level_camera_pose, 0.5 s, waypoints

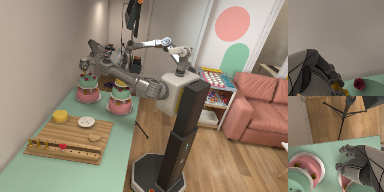R -163 685 1719, -69 41 -59, 31 91 27, 45, tips 26 88 116, 35 145 115, 6 155 121, -23 146 116. L -432 726 1584, -4 100 -2, 93 5 36, 5, tips 16 -38 134, 26 -58 136, 7 -59 135, -11 -47 60. Base. Camera 1027, 7 50 86, 99 -15 0
R459671680431541441531591527045t500500500i500500500m500500500r500500500 L392682646496600498593505536005t500500500i500500500m500500500r500500500 B500500500

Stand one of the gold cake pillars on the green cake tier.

R459671680430541441531591527045t500501500 L392687646497600498593504536000t500487496i498508497m500506497
